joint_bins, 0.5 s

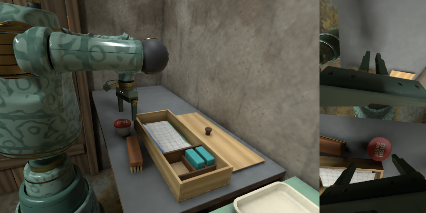R joints 96 6 -106 108 110 -89 106, 347 29 905, -1 0 -100, -39 92 0, 100. L joints 84 67 -77 126 123 -114 10, 391 290 986, 1 0 -100, 100 8 1, 16. Torso joints 328. Base. Camera 242 -729 1263, 30 87 -39, 95 -31 3

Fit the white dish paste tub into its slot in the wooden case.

122 116 124 125 121 131 134 233 128 128 128 128 128 128 128 38 128 128 128 128
